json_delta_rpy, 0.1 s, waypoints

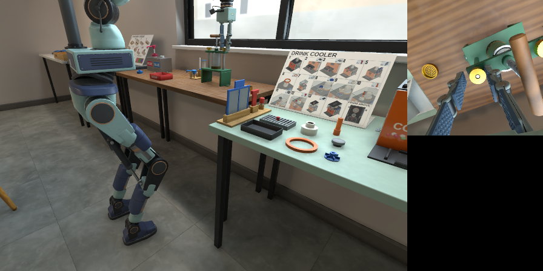R 632 -58 998, 0 0 -100, 0 100 0, 38. Base. Camera -200 -1029 1036, 52 74 -42, 82 -58 0

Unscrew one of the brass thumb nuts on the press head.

{"arm": {"position": {"x": 0.3, "y": 1.5, "z": -0.7}, "rotation": {"roll": 0.0, "pitch": 0.0, "yaw": -0.3}}, "base": {"forward": 0.0, "left": 0.1, "turn_left": 0.0}}
